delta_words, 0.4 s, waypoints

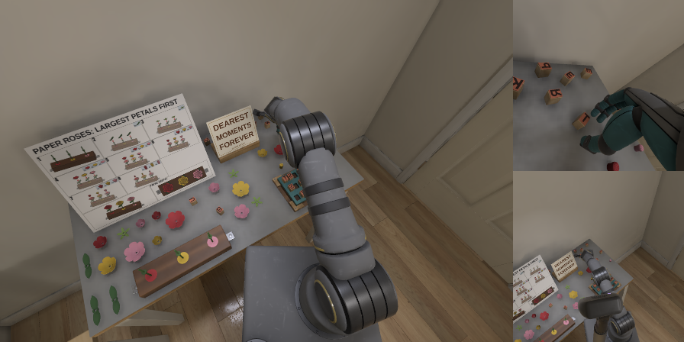R 100 687 638, -6 100 3, 56 1 83, 32, tips 13 17 104, 21 61 106, 6 61 106. Base. Head 1 57. Camera 738, 0 84 54, 100 0 0

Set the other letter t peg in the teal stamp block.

R left 1 down 6 away 19 ccw 2 open 1t500499500i500500500m500500500 B500500500
